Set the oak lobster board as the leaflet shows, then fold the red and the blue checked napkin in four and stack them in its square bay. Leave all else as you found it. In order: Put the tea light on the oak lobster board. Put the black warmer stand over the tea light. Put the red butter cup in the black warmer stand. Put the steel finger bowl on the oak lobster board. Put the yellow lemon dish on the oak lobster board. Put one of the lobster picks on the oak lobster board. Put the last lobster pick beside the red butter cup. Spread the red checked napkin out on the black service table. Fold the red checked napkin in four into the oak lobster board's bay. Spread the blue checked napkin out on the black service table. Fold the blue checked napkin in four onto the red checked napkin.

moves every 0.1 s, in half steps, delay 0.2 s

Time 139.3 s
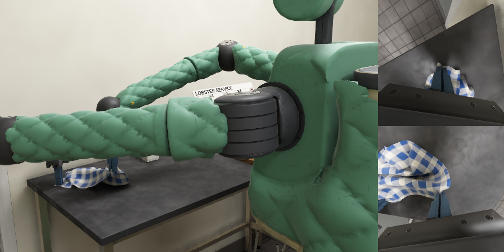C514 R430627578500600499593500462002e538531633 L376646597500600500499500600002e395565473

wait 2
R508490499500496500500 L500478496500498500500
R515482500500494500500 L499454492500496500500
R522472501500490500500 L496430486500494500500e498476501
R527468501500488500500 L495416485500494500500e497468499
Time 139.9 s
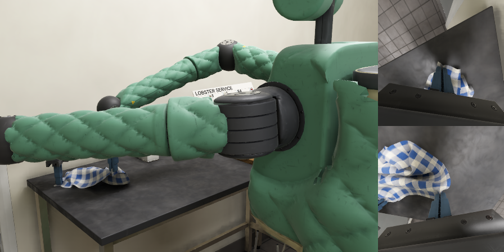C514 R431626578500600499593500464002e538531633 L376644596500600500498500600002e395565472

R526464504500488500500e509490505 L494410483500492500500
R527460506500486500500 L494408483500492500500
R524452509500484500500 L500408485500492500500
R526446514500484500500 L503408483499488498500
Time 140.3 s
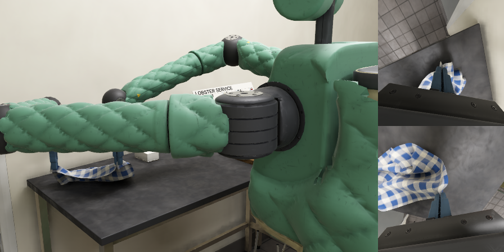C514 R436619578500600499596500472002e543527635 L374627593500600500492500600002e393557468

R528430527500480500500 L512402483499486498500
R529412535500474500500 L521396484500484500500e501464497
R529404540499472498500e534472513 L527396486498484501500e501460502
R526400543500474500500 L528396485498484501500e502464505
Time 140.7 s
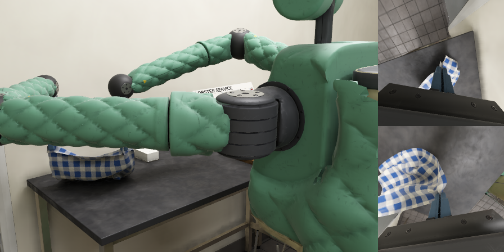C514 R441606583500600500599500486002e550521639 L375607589501600501484500599002e393550463

R523400542500474500500 L527398486500484500500e502466505
R523404542502474499500 L527404486499482498500
R524400544502474499500 L527400488499482498500
R526402548500474500500 L530404489500484500500
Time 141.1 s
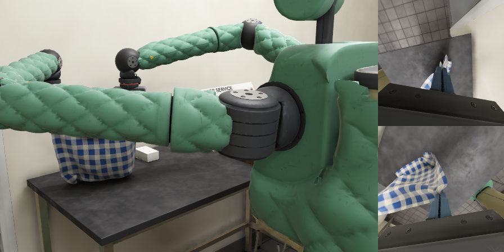C514 R446585592500600499600500506002e560512642 L381585586500600500471500596002e393541460

R529408555499474498500e533482509 L538408496500484500500e506468519
R532418562500472500500e533486509 L544418509500482500500e508466532
R535434577500472500500e538500516 L550436524500482500500
R538458588500476500500e537512518 L553458535498484501500
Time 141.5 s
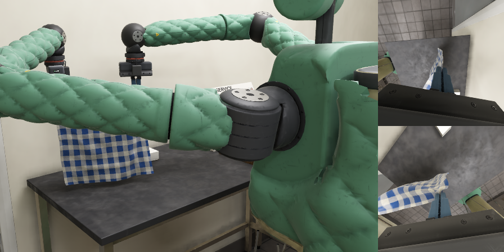C514 R451565603500600499597500526002e570506645 L387566585500600501459500591002e394533459

R538478599502478499500 L557476549498486501500
R540494603502480499500 L559488557500488500500
R538502599500480500500 L560498561500488500500
R539502601500480500500e533528520 L561502562500488500500e515498577
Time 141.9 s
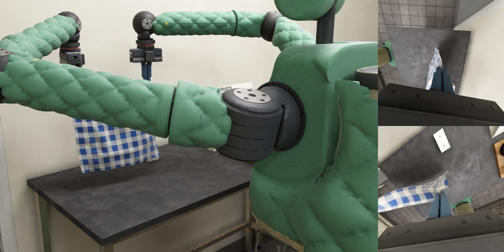C514 R459558623500600500590500543002e582505649 L398558593500600500449500586002e396527468

R542504602502482499500e532526518 L564502563502488499500e518496580
R541502600503482501500e529528515 L563502562502488499500e518498580
R539504596501482502500e522528514 L560502561500488500500
R536502589500482500500 L554502557500490500500
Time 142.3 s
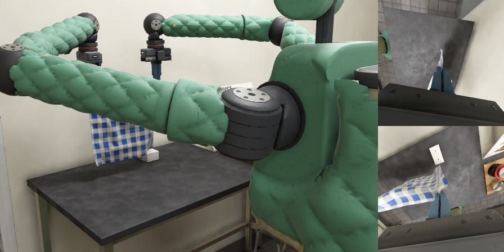C514 R466559644500600500583500555002e592510653 L411559607500600500441500581002e398526480

R527502569502486499500 L544502544500492500500
R517502543502492499500 L528500527502494499500
R508498518 L514498511
R503496501500498500500
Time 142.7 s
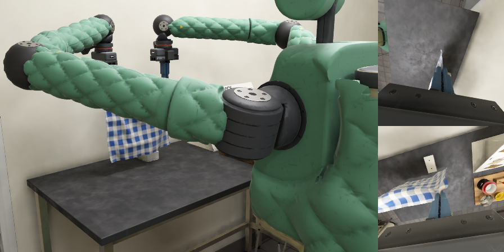C514 R473560662500600500576500564002e599513656 L421560618500600499436501577002e402525493

hold
R501496497
hold
hold
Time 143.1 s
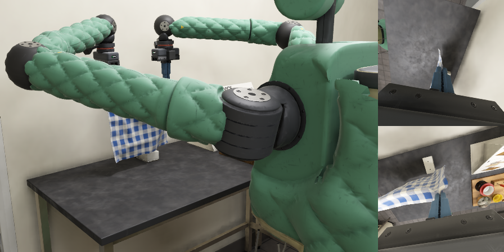C514 R473560663500600500576500565002e601514656 L422560619501600500435500576002e403525494

R501498497 L502498499
L501498497
hold
R501496497
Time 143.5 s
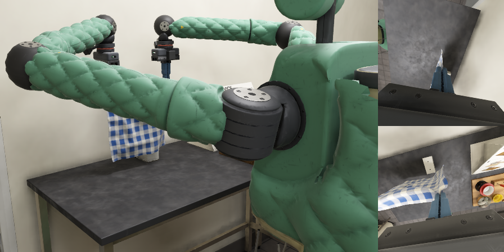C514 R473561663500600500576500565002e600514656 L422561619501600500435500576002e403525495

hold
hold
hold
hold
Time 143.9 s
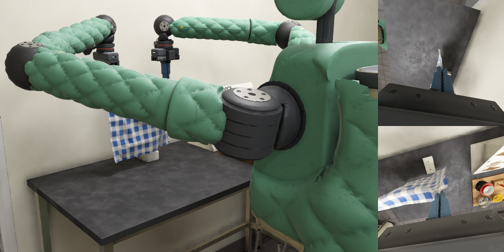C514 R473560663500600500576500565002e600514656 L422561619501600500435500576002e402525494

hold
hold
hold
hold
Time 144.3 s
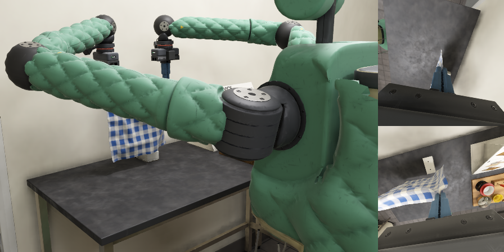C514 R473560663500600500576500565002e600514656 L422561619501600500435500576002e402525494

hold
hold
hold
hold
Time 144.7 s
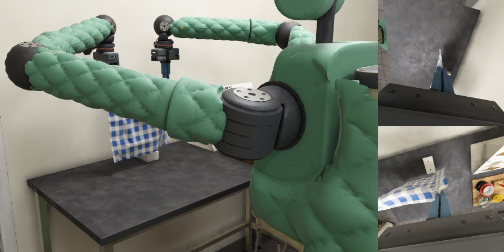C514 R473560663500600500576500565002e600514656 L422561619501600500435500576002e402525494

hold
hold
hold
hold
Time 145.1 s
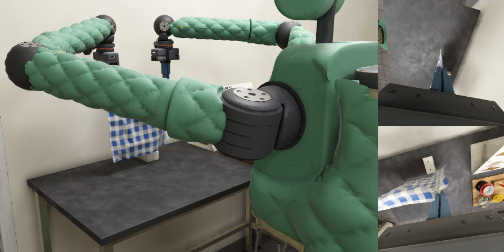C514 R473560663500600500576500565002e600514656 L422561619501600500435500576002e402525494

R505516496501500502500 L505518496
R507538492 L507538492499498503500
R511556486 L511554486
R517564479 L519560478e494532501
R530566465 L530564465e491532489
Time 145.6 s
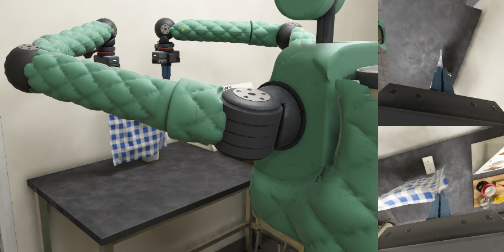C514 R474565663500600500576500565002e601516657 L422565618500600500435500576002e402527494

R540562453e522528510 L540564453e488534479
R550560445 L547560444
R550558440 L550556440
R550556440 L552558441
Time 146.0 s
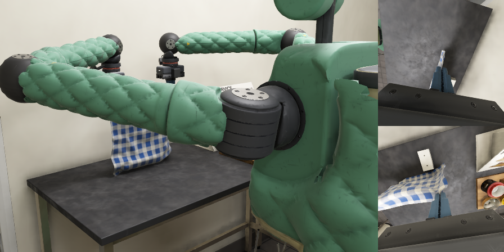C514 R479579656500600500576500565002e607522659 L428579612499600500435500576002e399533488

R551558442 L552560441
R551560442e522526505 L551558442e493528479
R552560441 L551558442e493528479
R553556439 L552558439e494532483
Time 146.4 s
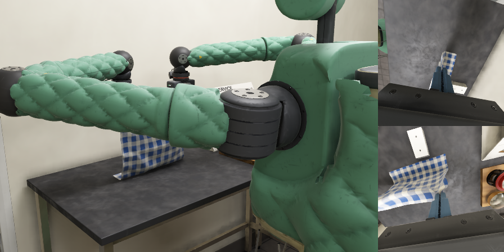C514 R490592644499600500576500565002e616527661 L439592599499600500435499576002e396539480

R553558439 L553558439e495532480
R552560439500500500500 L552560439
R550560440 L551558442497500499500
R547552444503500497500e497520503 L545554449496500495500
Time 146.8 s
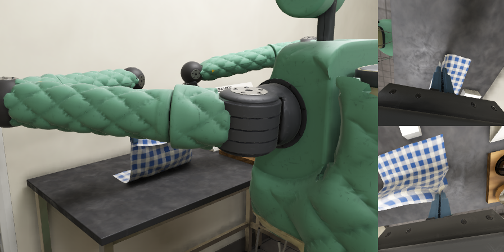C514 R501605631499600500576500565002e623531662 L449605587499600500435499576002e394544473

R544552447507500490500 L540556453491500491500
R541548451513500485500 L534550458485500487500
R540550453515500480500 L531548462480500485500
R538544457517500479500 L529542467479500483500
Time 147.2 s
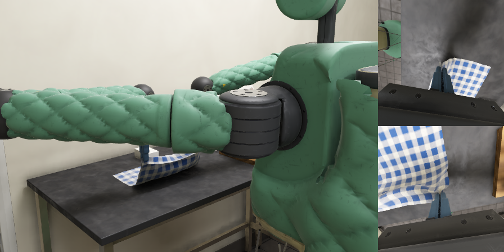C514 R511618619502600503576496565002e624536663 L459618576502600497435504576002e394550469

R537544455519498478500e426504496 L529544467478500481500
R539544454519498478500e423504495 L529544467478500481500
R539544454519500478500 L529544467478500481500
R538540457517500479500 L528542470481500482500
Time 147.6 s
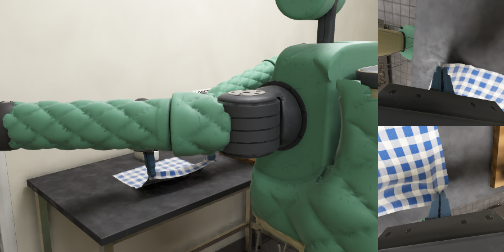C514 R519629610517597515574477564002e613537662 L465629568514597482436523574002e394557471

R536540462514500483500 L527540472484500485500
R526534471503502497500 L522532477497500497500
R519530478492500510500 L519528483511500510500e500508496
R518526485482500519500 L516526486519500518500e498500490
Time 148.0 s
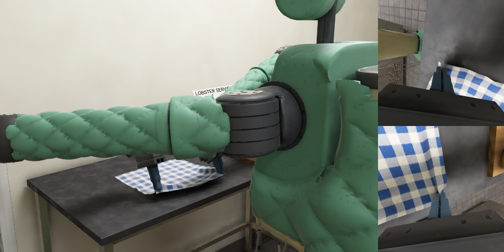C514 R527638601531591527569459560002e598540661 L471638562527591469441541569002e394565472

R513520490480500524500 L511520491522500521500
R506514495479500527500 L506514495525500522500
R501512497477500526500 L504510498525500522500e501516487
R500508500482500519500 L505508502520502515500e506556484
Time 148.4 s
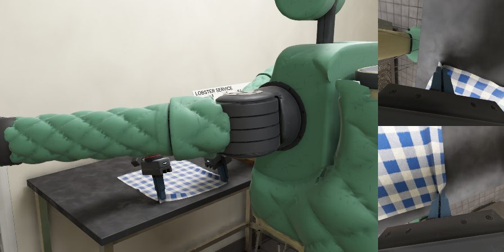C514 R530644597520596518573473563002e609546663 L474644559517596479437526573002e394565469

R502502499491500513500 L505504502513502509500e513600476
R499500498493500510500 L498502496508498507500e519618469
R499502498494500507500 L496502495507498506500e517588475
R500502500494500507500 L497502497507498506500e510548484
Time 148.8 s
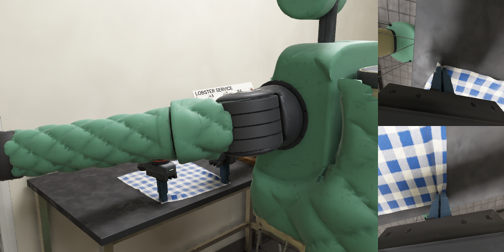C514 R530646597506600506575492565002e623550664 L474646559505600494436508576002e395576464

R502502499494500507510 L499502498506500508507e508532494
R505504502495500504508 L503502497505500506500
R508504503498500501517 L506502493503500501511e506522493
R509502505 L508502490500500500500e508528494
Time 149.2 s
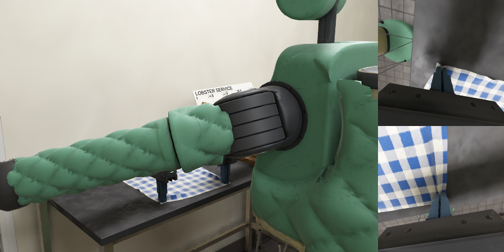C514 R530646597500600501576499565002e628552663 L474646559501600499435501576007e398589460

R510502507500500500519 L508502490498500501510e507530497
R510502508 L508502490e508526499
R511502506500500500509 L508502490500500500510e509526496
R511502506 L510502489e508526494
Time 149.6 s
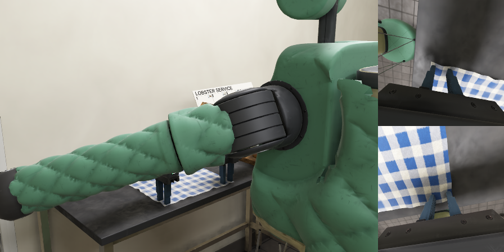C514 R531646598500600500576500565029e632552663 L475646557500600500434500575028e399593458

R510502507 L510502489e509526496
R507502506 L509502491e508522499
R506502504 Le504514500
L503502497
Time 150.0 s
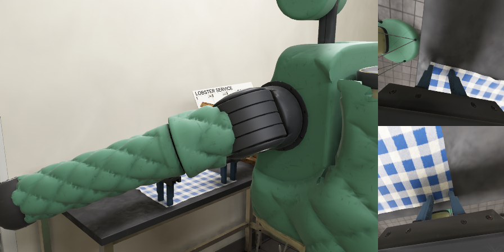C514 R533646600499600500576500565037e635552663 L476646556500600500434500575038e400598456

hold
hold
R502482499 L501486497e503508503
R500462500 L501468497e502506505
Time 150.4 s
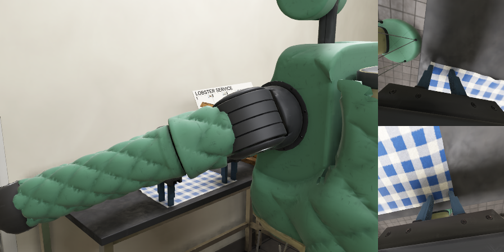C514 R533646600500600500576500566037e635552663 L477646555500600500434500575038e401600456

R495446504502504499500 L496446506e498492514
R493446508502510499500 L488434517
R489460514500522500500 L470444540500502500500
R488478517500532500500e494488501 L455460560500502500503
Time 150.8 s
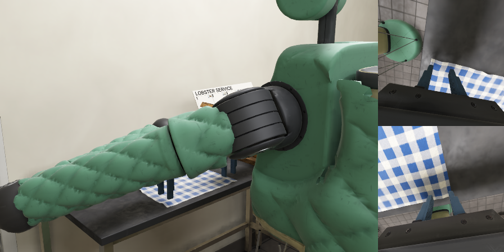C514 R533638601500600501577500564038e636548663 L476638556500600500434500575038e401600457

R487486519500538500500 L444468571
R483488521500538500500 L444470571
R483490521500538500500 L447472568
R481488522500538500500 L453474561
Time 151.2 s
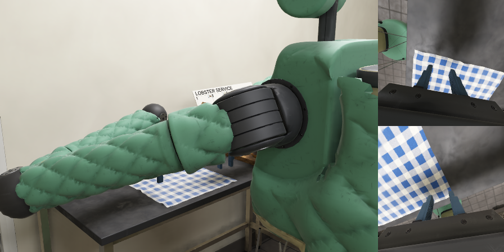C514 R530634605500600500590500544038e636545663 L466630569500600500435500576041e400594463

R481488522500538500500 L464482542
R481488522500540500503 L477486528
R481490522500538500500e487500501 L489492514
R483490521500538500500e487496501 Le498496510
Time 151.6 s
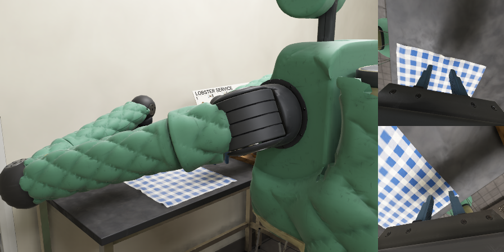C514 R525632611500600500599500517038e636545663 L457626581500600499435500576041e400592470

R481488522501538502500 L501496497500502500500
R479486522501538502500
R483492521500538500500 L501500497500500500500
R482490523500538500500
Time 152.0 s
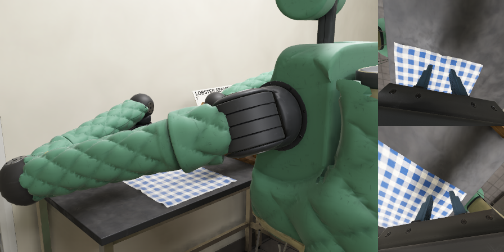C514 R521630616500600500599500488041e635544663 L456625582500600500436500576041e399591472

R481490522500536500500
R479488522502538499500e477496502
R481488522502538499500e481496502
R481488522500538500500e486500502
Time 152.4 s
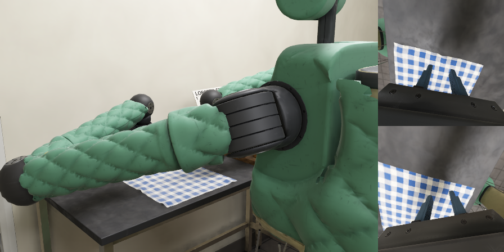C514 R517629621500600500592500461041e633544663 L456626582500600500435500576041e400591472

R482490523500538500500e486504502
R482488523500538500500e478500501
R485492520500534500500
R487492515500528500500
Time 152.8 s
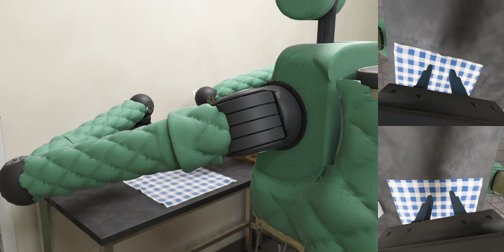C514 R513626626501600500577499436041e631543663 L456626582500600500435500576041e399591472

R493494508500516500500
R498496501
hold
hold
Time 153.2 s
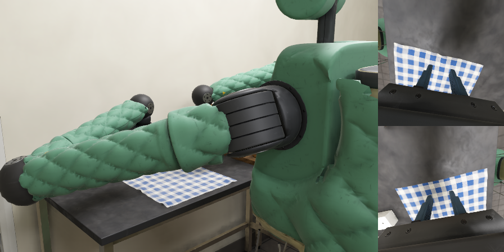C514 R511626629501600499565499424041e629543663 L456626582500600500435500576041e400591472

hold
R501518497 L504518498
R499542498503500501500 L504540498
R499562498 L505562498
R499568498e479532503 L504568500502498499500
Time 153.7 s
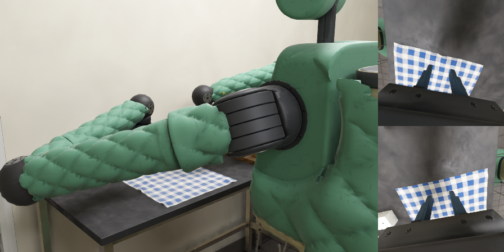C514 R511627629500600499565499424041e629543663 L456627582500600500435500576041e400591471

R501564497 L506564499
R501550497 L504550498
R501534497501498502500 L503534497
R501520497 L503520497
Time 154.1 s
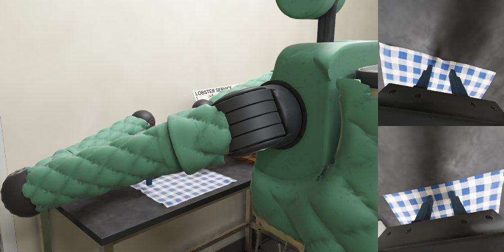C514 R510641629500600500565500424041e626550663 L457641582500600500435500576041e402598470

R502508499 L502508499
L502502499
hold
hold
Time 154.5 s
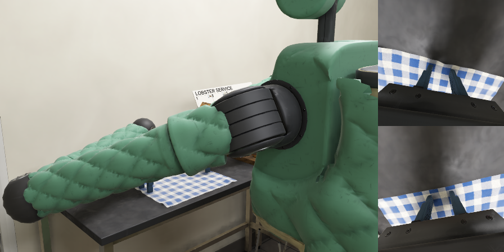C514 R510646629500600500566501425041e626553663 L457646582500600500435500576041e403600469

R499504498500500500490 L502502499500500500490
R498504496500500500490 L503504501500500500490
R498504496500500500490 L503504501500500500490
R498504496501500502490 L503504501500500500490
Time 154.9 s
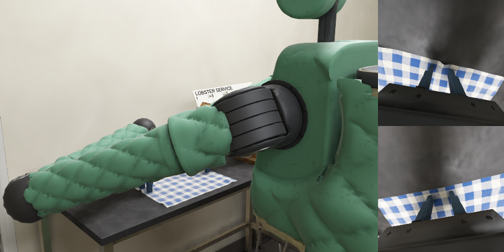C514 R510646629500600500566500425031e625553663 L457646582500600500435500576031e403600469

R498504496501500502490 L503504501500500500490
R498504496500500500490 L503504501500500500490
R498504496500502500490 L504504500500500500490
R498504496500502500494 L504504500500500500494
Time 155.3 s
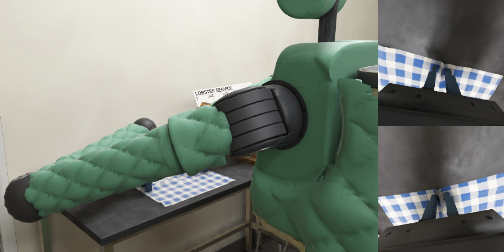C514 R510646629500600501566501425012e625553663 L458646583500600500435500576013e403601470

R498502496500500500494 L504502500500500500494
R498500496 L504500500
R498496496 L504496500
R498494496 L504494500
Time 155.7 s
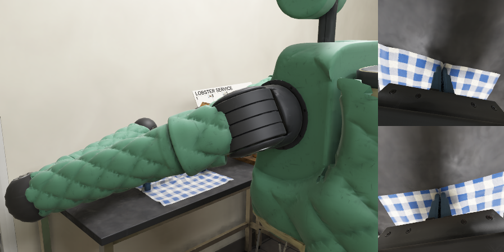C514 R509646628500600501565500424002e624553664 L458646583499600500435500576002e403601470

L504494498502500499495
hold
hold
hold
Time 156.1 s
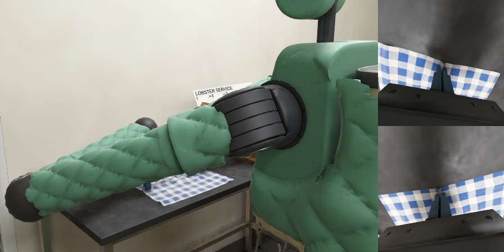C514 R509646628500600500565500424002e624553664 L459646583500600500435500576002e403601471

R501478497 L502478499
R499456498 L500458500e494480516
R495440504e497474499 L494440505e495486513
R492434510e496470500 L488432512e495476524
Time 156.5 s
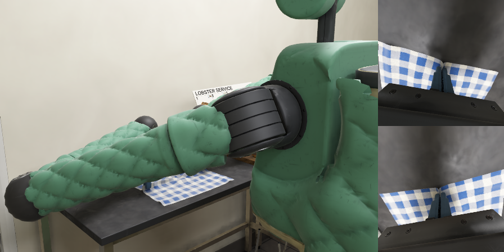C514 R509643628500600501565500424002e624552664 L459643583500600500435500576002e403600471

R480424524e488468499 L478426523e493460534
R473424536e487472499 L467422534
R465424544e478476499 L460424542
R463422545500500500500e478474499 L459422545
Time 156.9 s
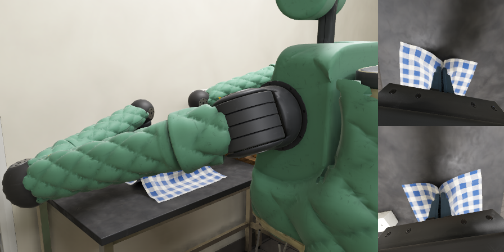C514 R506629632500600501565500424002e625545663 L455629587500600500435500576002e401593474

R465424544e475472498 L461422544498500501500
R472424550e477474497 L464424547
R489432562e492482497 L481434559e504440562
R506446572e506490499 L503448571e510440575
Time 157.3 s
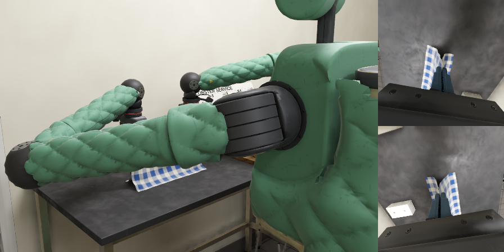C514 R498613643500600500565500424002e622538663 L446613598500600499435501576002e400585482

R528464582e524502500 L526460583
R544482583e533510500 L543480581
R550490583e535510500 L552490582
R546490573e532506499 L546490573
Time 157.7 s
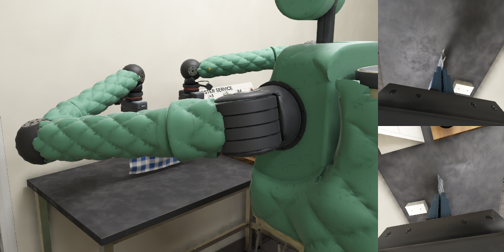C514 R501603659500600500565500424002e626534662 L448603614500600499435501576002e402574496

R535490554500500500500e522506499 L535490554
R525490537 L525492537
R511494515 L511496515
L503498503
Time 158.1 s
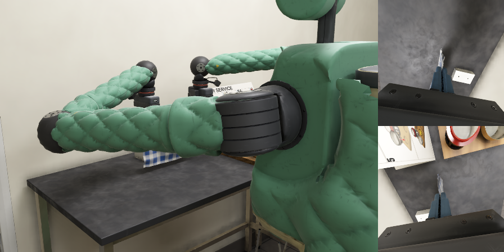C514 R509602674499600499565500424002e635535662 L457602628500600499435501576002e409572513

hold
hold
hold
hold
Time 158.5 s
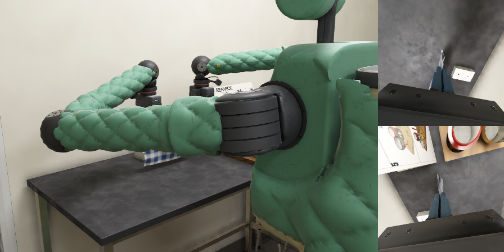C514 R510602675500600500565500424002e637535662 L457602630500600499435500576002e410572515

L498496496
L498496495
hold
hold
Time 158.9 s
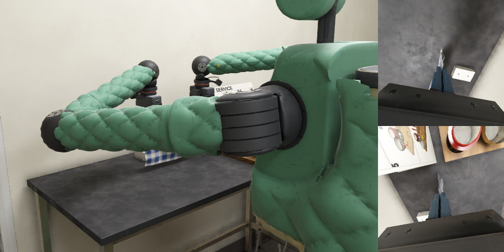C514 R511602675500600500565500424002e637535661 L457602630500600499435500576002e411572516

R500496496
hold
hold
hold
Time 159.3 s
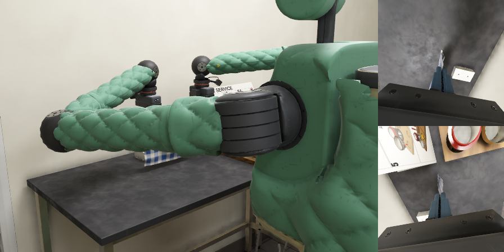C514 R510602675500600500565500424002e637535662 L457602630500600499435500576002e410572515

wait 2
R507510486504500505500 L509510485505500502500
R517524475508500507500 L519526474510500507500
R526536466510500508500 L526536466513500509500
R529540463513500509500 L530538465513500509500
